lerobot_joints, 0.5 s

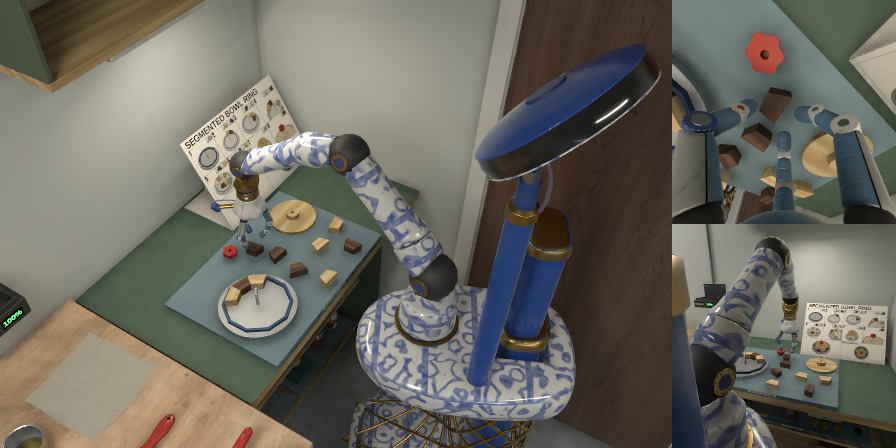R joints 36 43 16 80 -13 59 88, 551 -242 72, 0 0 -100, -27 -96 0, 42, tips 0 -42 147, 20 11 146, -19 11 146. Torso joints 536. Base. Camera 161 1000 1380, 9 -70 -70, -99 -12 -1
{"j1.pos": 36.1, "j2.pos": 43.0, "j3.pos": 15.8, "j4.pos": 79.6, "j5.pos": -12.8, "j6.pos": 59.1, "j7.pos": 87.9, "grip.pos": 29, "thumb_x.pos": 0.0, "thumb_y.pos": -41.8, "thumb_z.pos": 146.7, "index_x.pos": 19.7, "index_y.pos": 11.1, "index_z.pos": 146.4, "middle_x.pos": -19.0, "middle_y.pos": 11.1, "middle_z.pos": 146.3, "t1.pos": 536.2, "forward.pos": 0.0, "left.pos": 0.0, "turn_left.pos": 0.0}

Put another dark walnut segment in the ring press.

{"j1.pos": 35.7, "j2.pos": 44.3, "j3.pos": 15.0, "j4.pos": 81.8, "j5.pos": -12.9, "j6.pos": 55.6, "j7.pos": 88.8, "grip.pos": 29, "thumb_x.pos": 0.0, "thumb_y.pos": -42.2, "thumb_z.pos": 146.7, "index_x.pos": 19.3, "index_y.pos": 11.2, "index_z.pos": 146.5, "middle_x.pos": -19.3, "middle_y.pos": 11.2, "middle_z.pos": 146.4, "t1.pos": 536.2, "forward.pos": 0.1, "left.pos": -0.1, "turn_left.pos": 0.0}
